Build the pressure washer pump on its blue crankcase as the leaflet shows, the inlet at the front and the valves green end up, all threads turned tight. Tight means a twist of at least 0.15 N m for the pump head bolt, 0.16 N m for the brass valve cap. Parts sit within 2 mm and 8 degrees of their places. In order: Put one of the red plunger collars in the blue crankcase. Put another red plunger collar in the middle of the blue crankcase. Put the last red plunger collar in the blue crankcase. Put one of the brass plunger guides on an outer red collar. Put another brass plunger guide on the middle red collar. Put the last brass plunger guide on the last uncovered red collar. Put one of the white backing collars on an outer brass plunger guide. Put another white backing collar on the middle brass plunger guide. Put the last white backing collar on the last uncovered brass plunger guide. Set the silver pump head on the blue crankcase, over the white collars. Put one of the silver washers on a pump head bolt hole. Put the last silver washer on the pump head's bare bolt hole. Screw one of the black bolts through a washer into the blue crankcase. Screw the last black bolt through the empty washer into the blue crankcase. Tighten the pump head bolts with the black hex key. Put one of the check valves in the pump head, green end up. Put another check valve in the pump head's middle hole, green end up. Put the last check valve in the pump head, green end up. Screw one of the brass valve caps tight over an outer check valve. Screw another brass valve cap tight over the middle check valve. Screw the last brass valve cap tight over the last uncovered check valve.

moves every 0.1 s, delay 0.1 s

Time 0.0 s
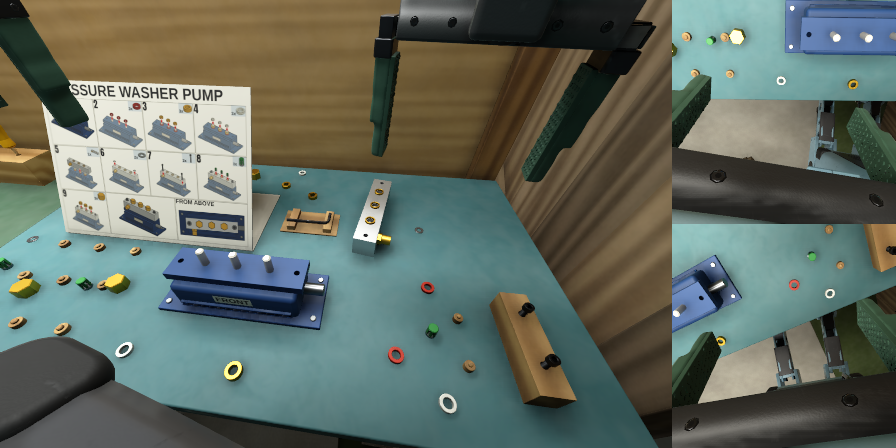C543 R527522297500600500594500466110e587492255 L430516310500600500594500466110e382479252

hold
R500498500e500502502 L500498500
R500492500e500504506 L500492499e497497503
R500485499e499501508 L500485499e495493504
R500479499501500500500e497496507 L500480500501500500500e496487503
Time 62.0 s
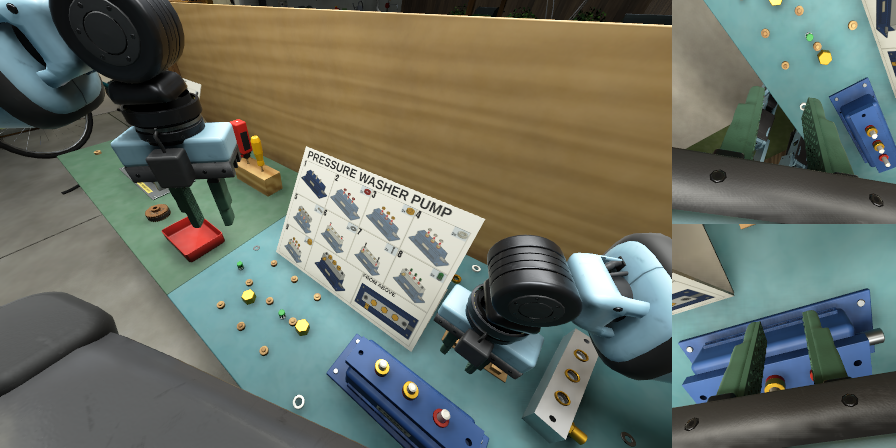C543 R555606288500600500571500430031e623545252 L459555315500600500600500510032e385513297

R555514528500507500500e514504479
R555514528500507500500
R555515527500507499500
R554514528501507499500
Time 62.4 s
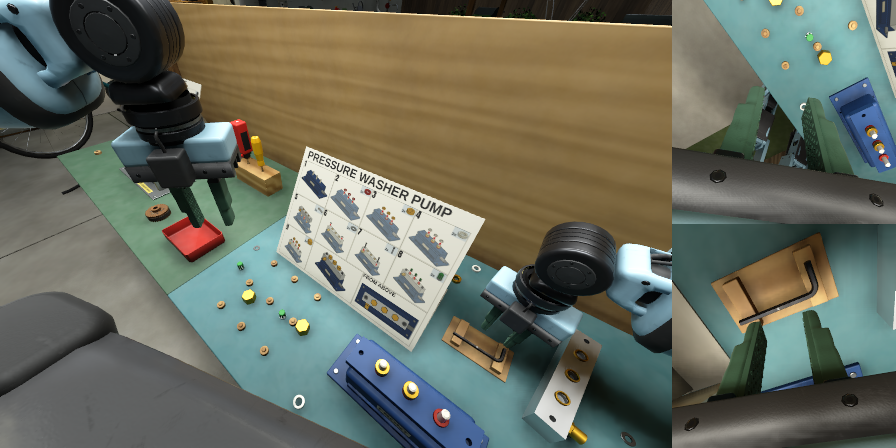C543 R580613300499600499563500422031e630547242 L459555315500600500600500510032e385513297

R554514529501508500500
R550514528500507500500
R535512527500506500500e492503512
R517509527501504499500
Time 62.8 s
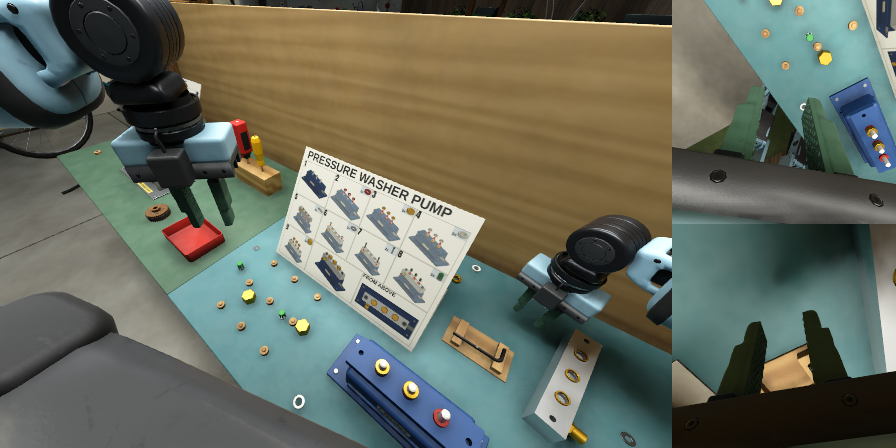C543 R604619312499600499554500416031e630550241 L459555315500600500600500510032e385513297

R493506528501502499500
R472505530
R459505534
R455505537e462504538
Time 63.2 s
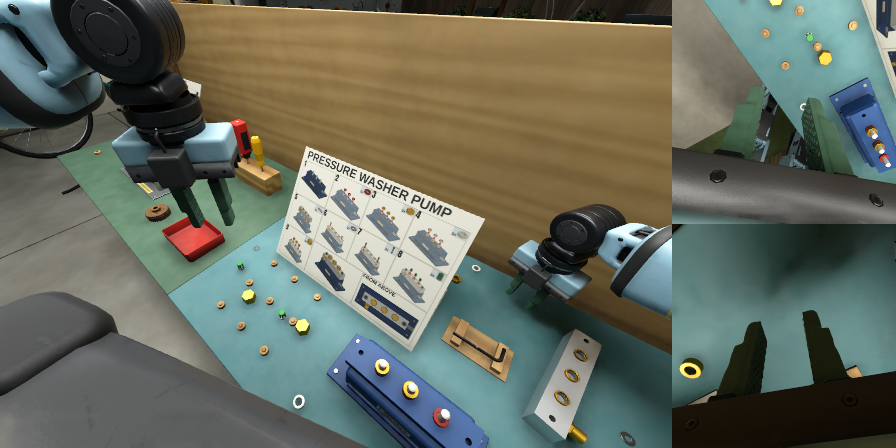C543 R603622324499600500551500414031e623552252 L459555315500600500600500510032e385513297

R457504535e460502536
R462503530
R472503522
R482502514
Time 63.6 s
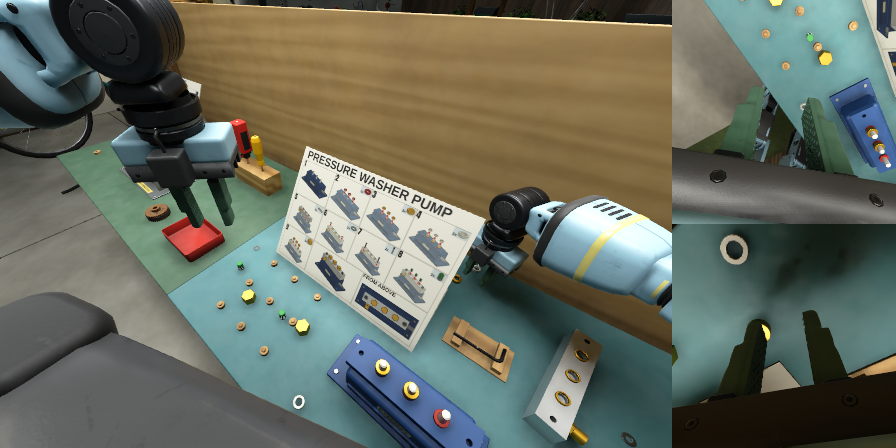C543 R585624339500600499551500414031e606554267 L459555315500600500600500510032e385513297

R492501507
hold
R500500500
hold
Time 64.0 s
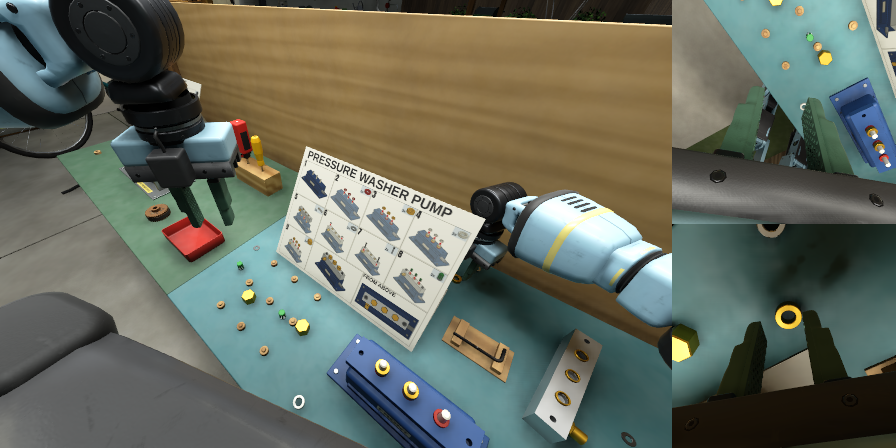C543 R580625343500600500551500414031e600555270 L459555315500600500600500510032e385513297

R500501500
R500506498
R500511497
R501513497
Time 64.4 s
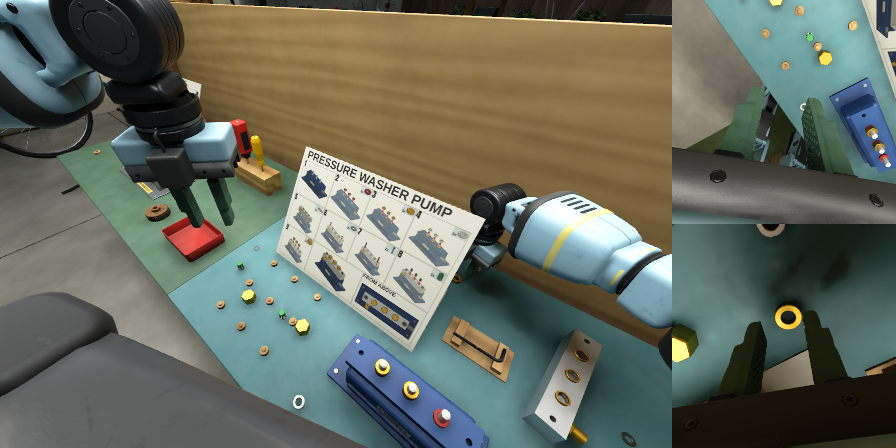C543 R580625343500600500551500414031e600555270 L459555315500600500600500510032e385513297

R501512499
R500509500
R499506500
R500503500
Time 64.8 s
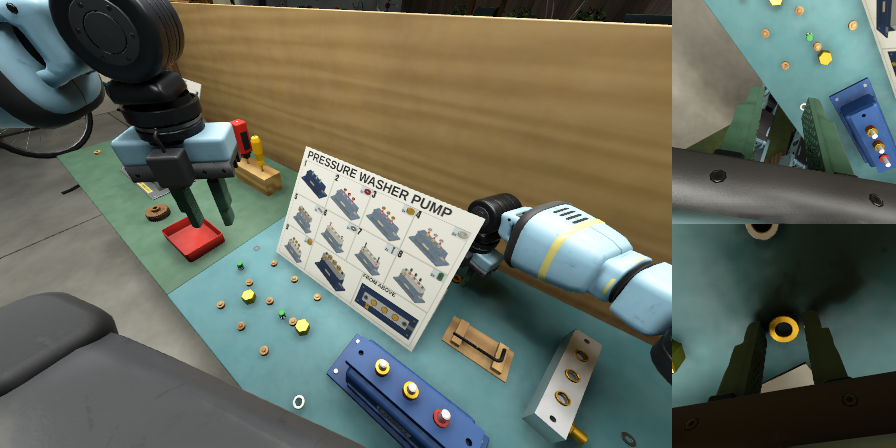C543 R580631342500600500551500414031e599558270 L459555315500600500600500510032e385513297

hold
hold
R499500500500500500480
hold
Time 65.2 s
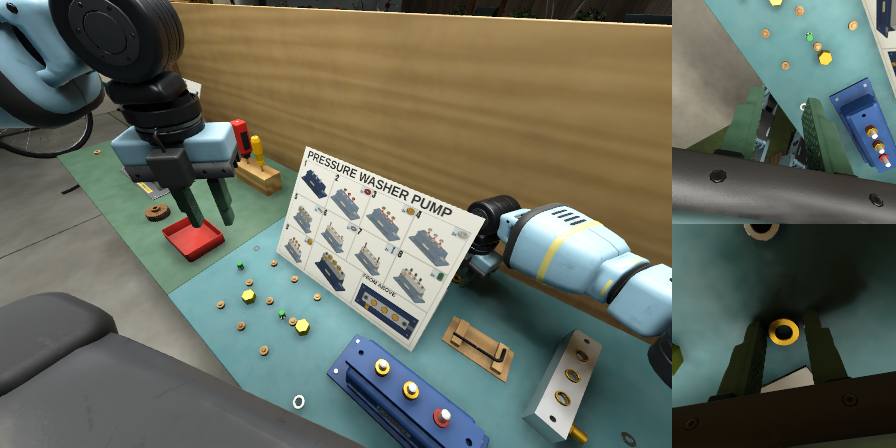C543 R580632342500600500551500414031e599558270 L459555315500600500600500510032e385513297

hold
hold
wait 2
R502492499
R505484496
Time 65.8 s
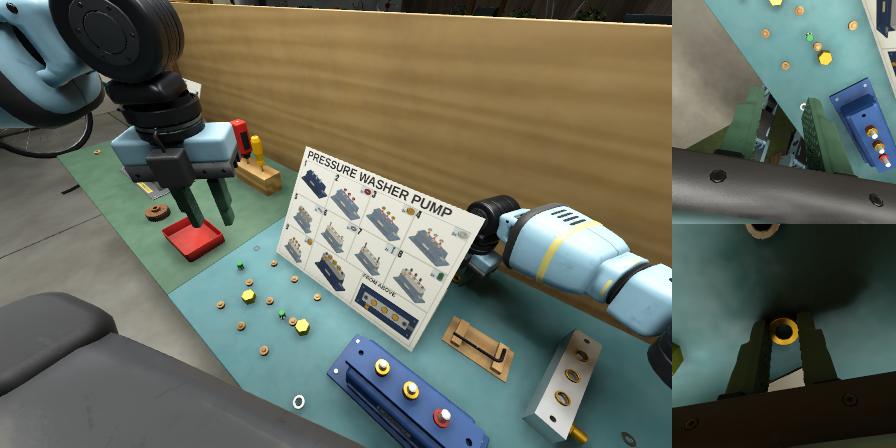C543 R580632342500600500551500414022e599558270 L459555315500600500600500510032e385513297

R514482488
R525485479e531488481
R536489472e538489473
R541493467e540492467
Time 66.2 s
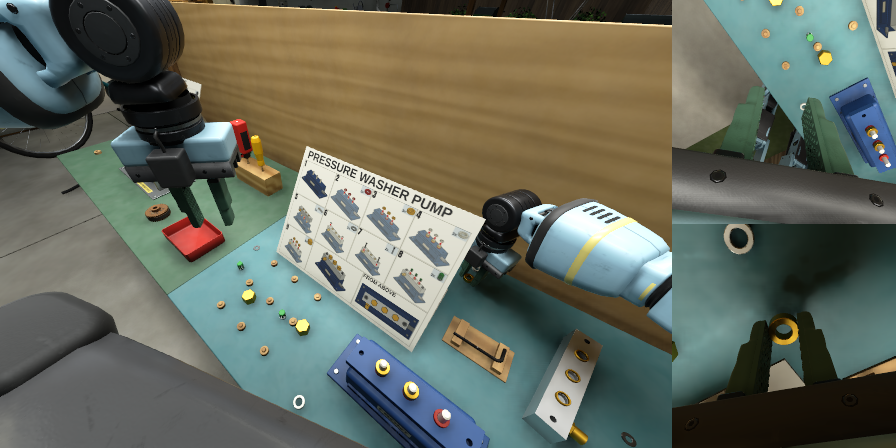C543 R586625337500600500551500414022e608554265 L459555315500600500600500510032e385513297

R544496463e538495463
R542494464e533494462
R531493468e526494467
R514493472e519495474
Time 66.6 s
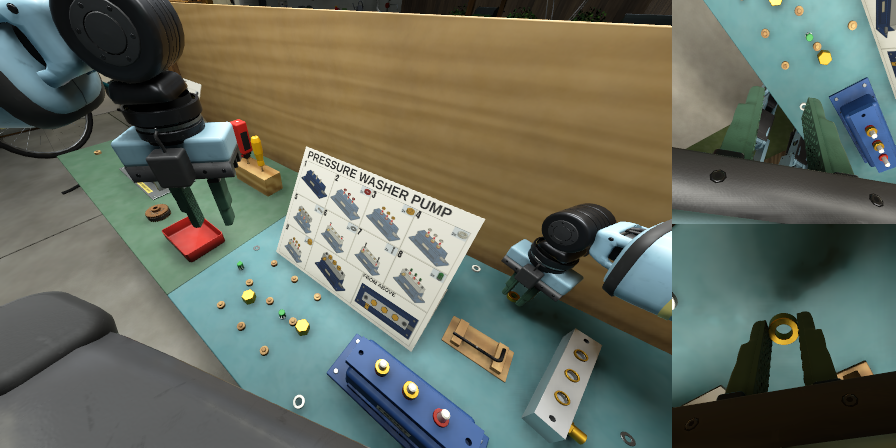C543 R605622322500600501551501414022e625551249 L459555315500600500600500510032e385513297

R490486471499499500500e515492479
R470479469499498500500e511489483
R458476467499497500500
R453475467500496500500
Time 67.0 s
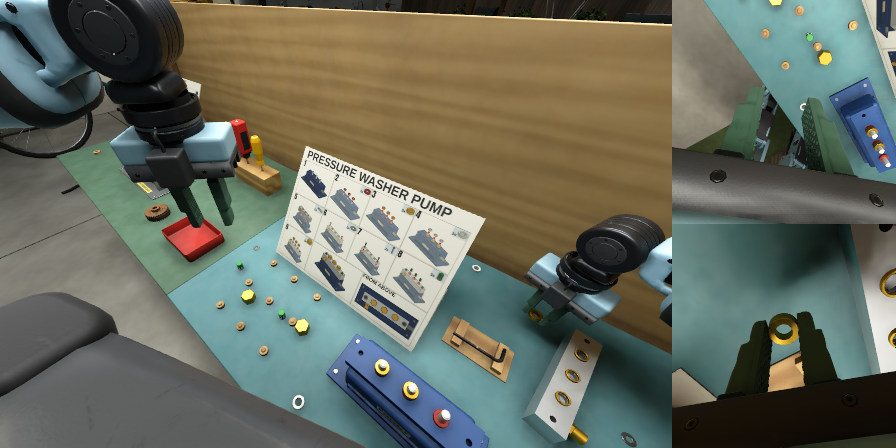C543 R602616308500600500552500415022e632548238 L459555315500600500600500510032e385513297

R450476466499496500500
R450475467499496501500
R450476467499496501500e495488510
R449480466499496500500
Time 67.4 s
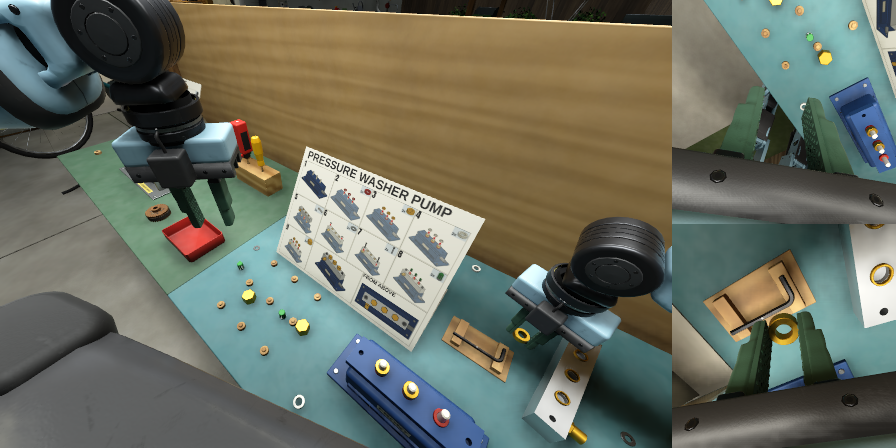C543 R581605294500600500557500418022e633544237 L459555315500600500600500510032e385513297

R447487465500496500500
R447494465500497500500
R449501467499497500500
R454505470499497500500e475502532
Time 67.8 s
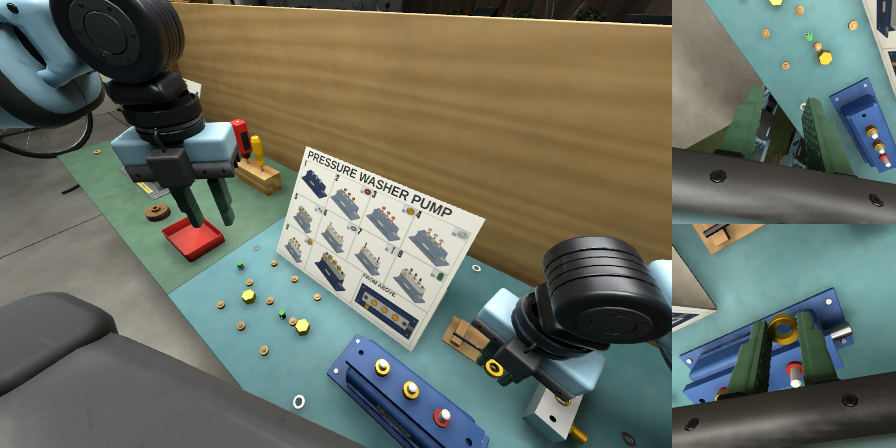C543 R561599280500600500561500421022e628541246 L459555315500600500600500510032e385513297

R466506478500497500500e479501525
R479504487
R490502493
hold
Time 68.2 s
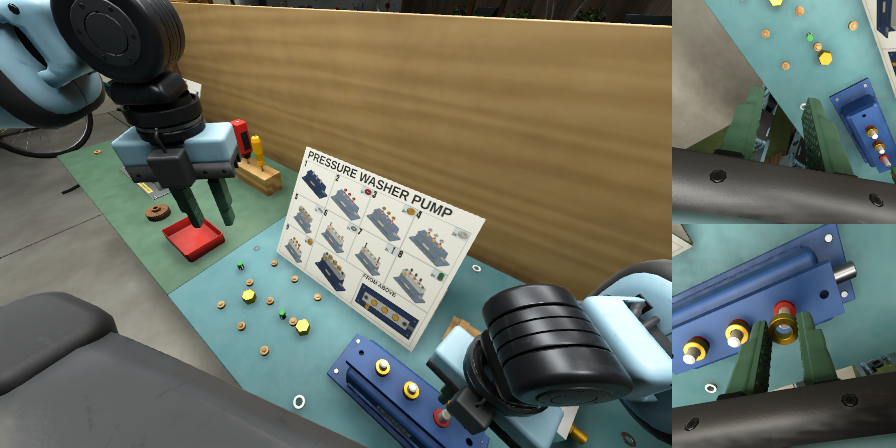C543 R544601269501600500564500424022e619542257 L459555315500600500600500510032e385513297

hold
hold
R499504501
R499508501
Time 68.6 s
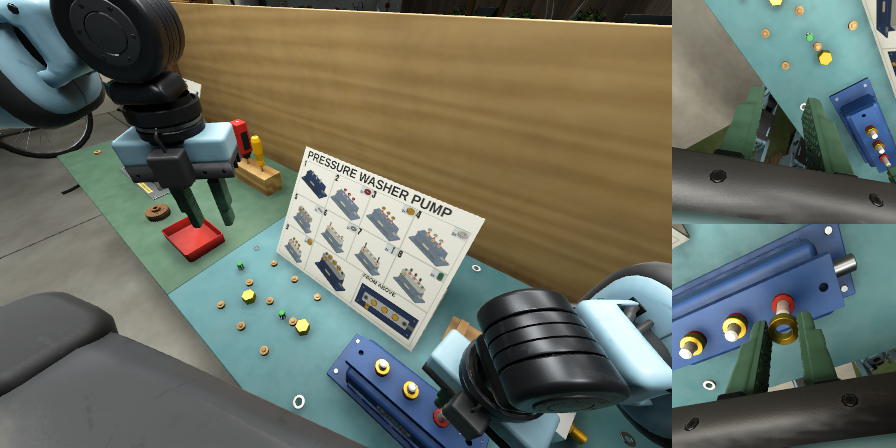C543 R542601268500600500564500424022e618542257 L459555315500600500600500510032e385513297

R500509501
R500508501
R500508500
R500509500
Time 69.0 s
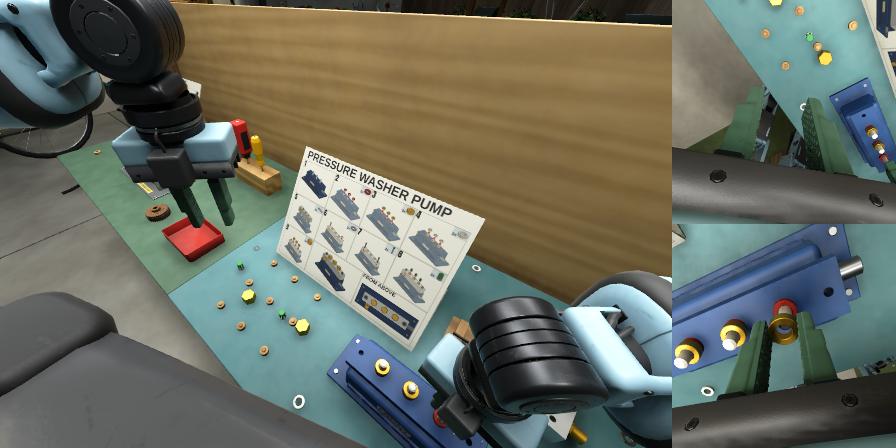C543 R542605268500600500564500424022e618545258 L459555315500600500600500510032e385513297

R500512500
R500514500
R500511500
R500507500500500501511
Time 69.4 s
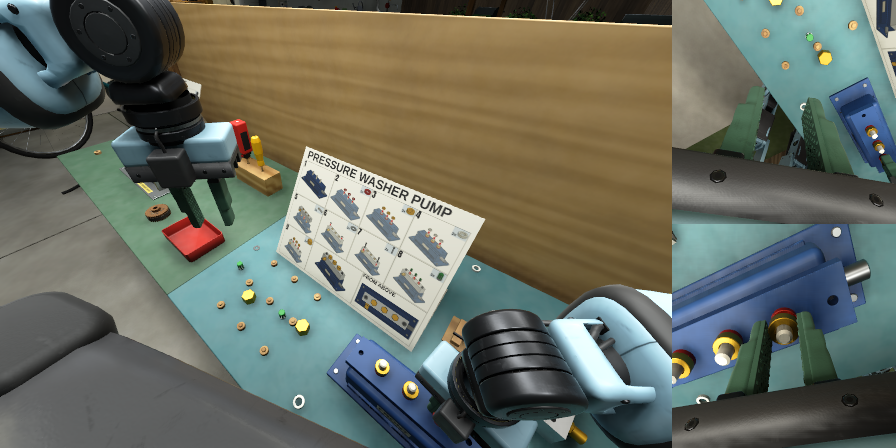C543 R542610268500600500564500424022e618548257 L459555315500600500600500510032e385513297

hold
R500501500
hold
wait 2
R500492500
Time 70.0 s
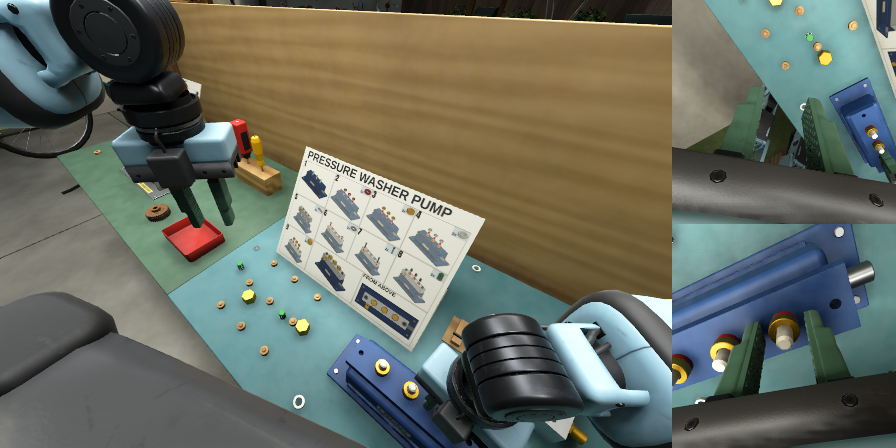C543 R542611268499600500564500423033e618550257 L459555315500600500600500510032e385513297

R501483501
R504478504500499499500
R510479509500498499503
R523488523502496498500
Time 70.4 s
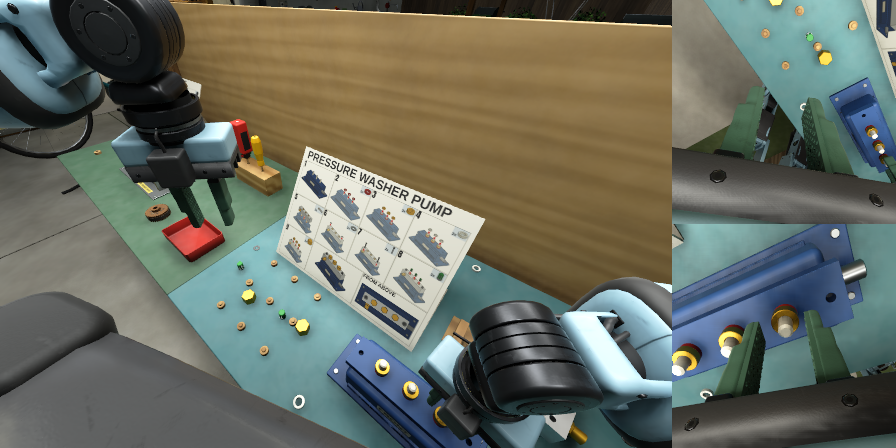C543 R543605269500600500565500424033e619546257 L459555315500600500600500510032e385513297

R536500536504493496500e515491483
R543508544505490495500e515495482
R545512547506489494500e513500484
R545513548507488494500e509502488
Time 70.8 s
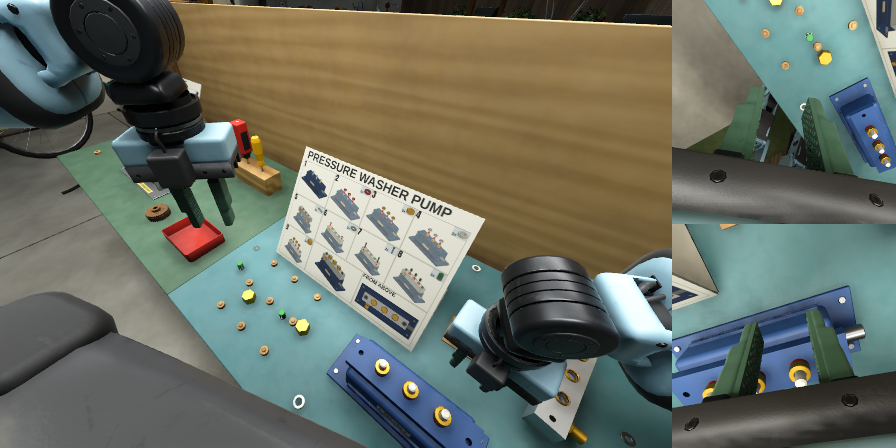C543 R557604283505600505573500431036e625542250 L459555315500600500600500510032e385513297

R543513550507488494500e507502491
R541513551507489495500e503503495
R540513553507489496500e500504499
R536514555506489497500e495506507
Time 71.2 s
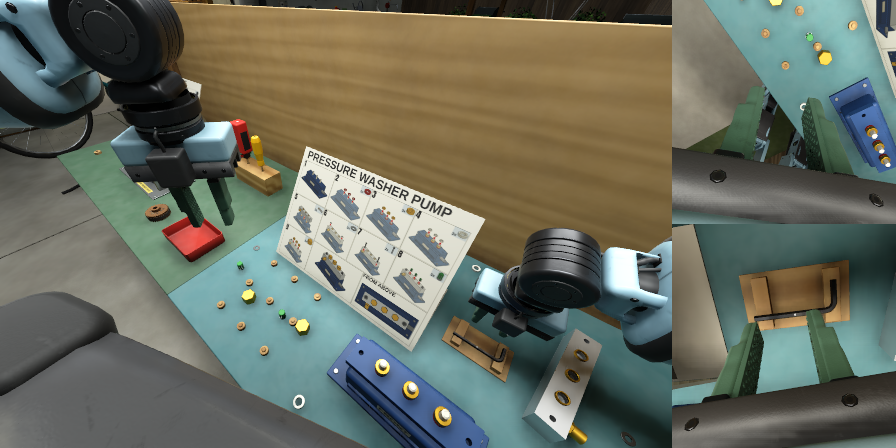C543 R576610305511598516584500445036e628543246 L459555315500600500600500510032e385513297

R531513558505490497500e490508514
R525512560505491497500e483509520
R520512561505491498500e478509524
R516515559505491499500e474512527
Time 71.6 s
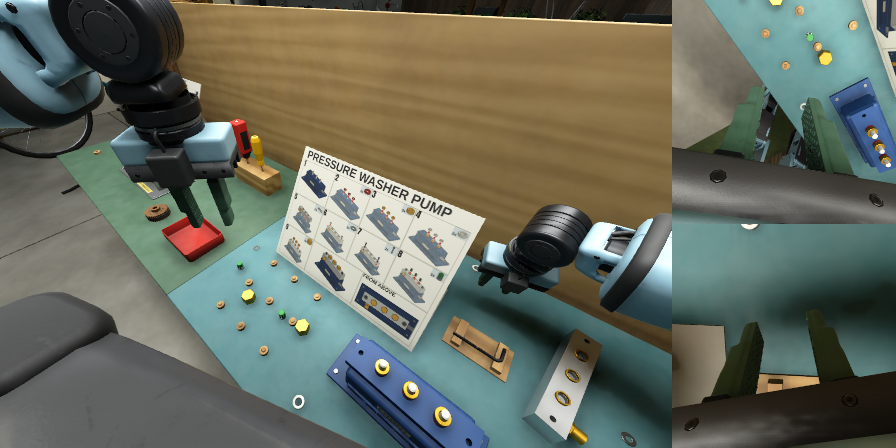C543 R590615330512596525591499459036e623546252 L459555315500600500600500510032e385513297

R513518552504492499500e472516526
R508517536504495499500e477514519
R503514519503497499500
R500509507
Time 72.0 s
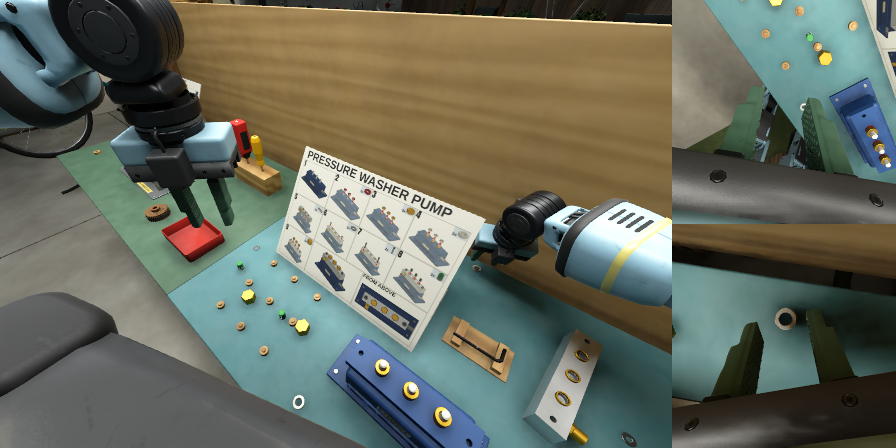C543 R597621350510595531595500469036e612552262 L459555315500600500600500510032e385513297

R498504502
R498501501
hold
hold
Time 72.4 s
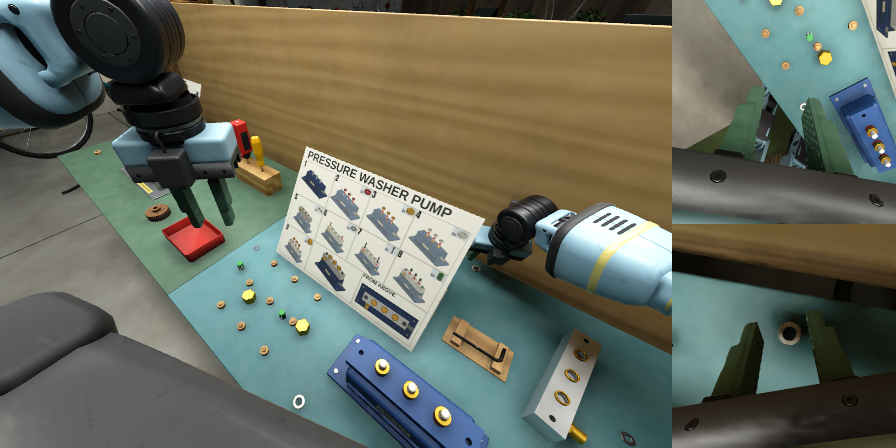C543 R597625353510594532595500470036e610553263 L459555315500600500600500510032e385513297

R499503498
R499506496
R500507496
R500507497
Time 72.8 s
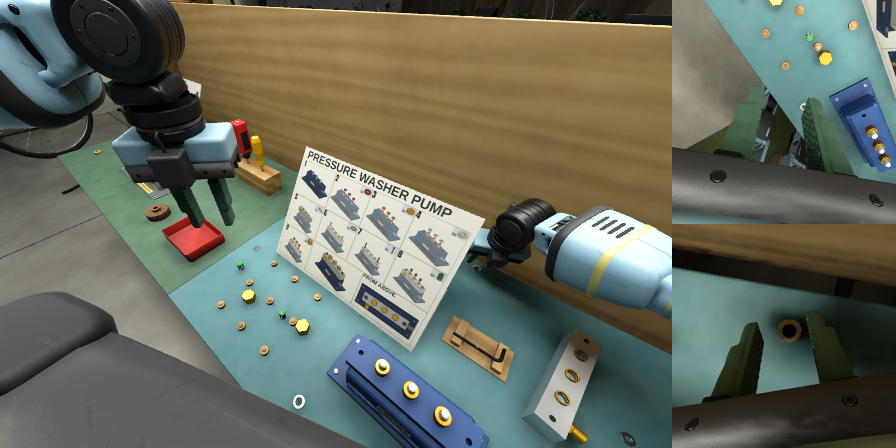C543 R597626352510594532596500470036e611554263 L459555315500600500600500510032e385513297

R500509499
R500510500
R500507500
R500505500
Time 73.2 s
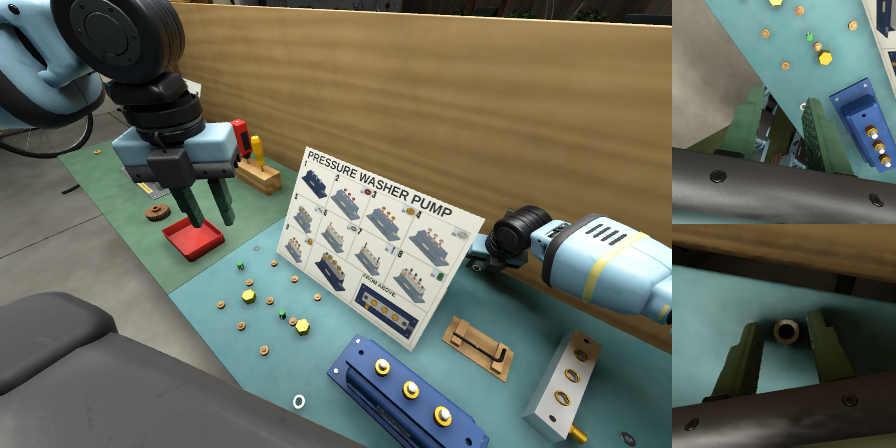C543 R597630352510594532595500470036e611556263 L459555315500600500600500510032e385513297

hold
hold
R500499500500500500473
hold
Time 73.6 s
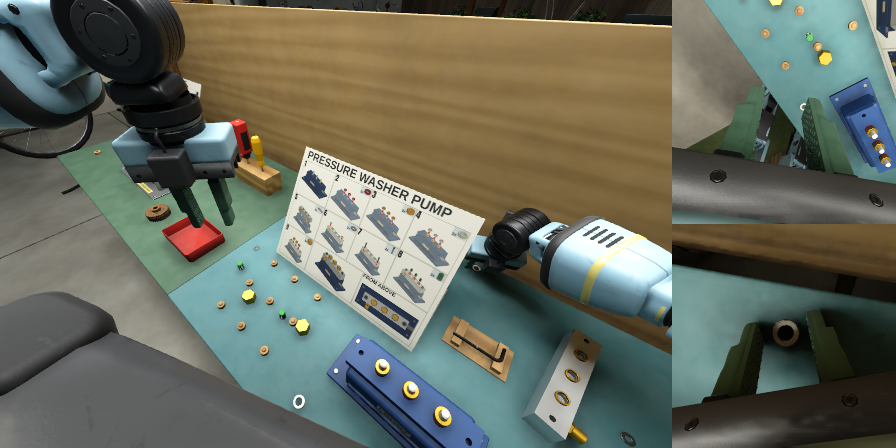C543 R597631352510594533595500470035e610557263 L459555315500600500600500510032e385513297

R500500500
hold
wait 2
R499492499
R498482495500498500500
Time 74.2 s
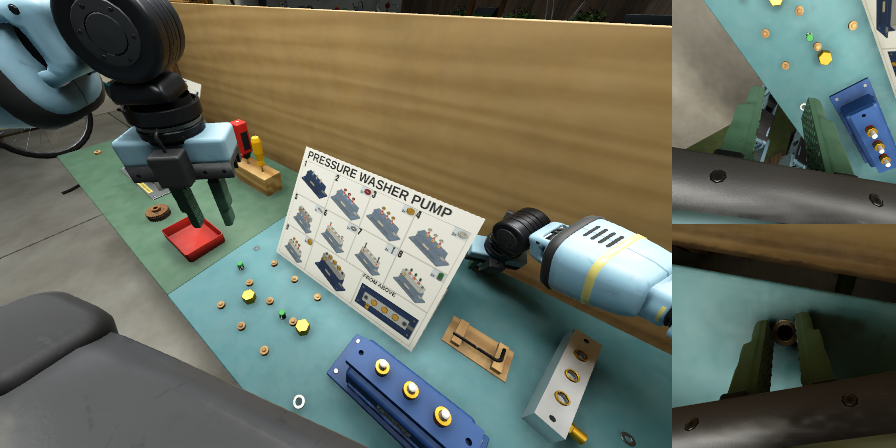C543 R597631352510594532595500470019e610557263 L459555315500600500600500510032e385513297

R494473483502495500500
R488470468503493499500e531479475
R482471457504490499500e533479469
R477476450504488500500e531484465
